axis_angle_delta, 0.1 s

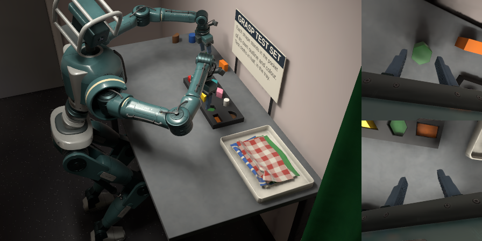R 435 -235 137, -2 1 -100, 37 -93 -2, 62. L 652 245 63, 16 3 -99, 15 -99 0, 58. Base. Camera -117 -1516 1247, 25 71 -66, 94 -33 0

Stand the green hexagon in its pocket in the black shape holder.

right position: -2.3 -4.8 0.6; rotation: -0.06 0.15 -0.99 3.0; gripper: 6.2
left position: 0.0 0.0 -0.6; rotation: 0.29 -0.96 0.03 0.1
base: 0.0 0.0 0.0
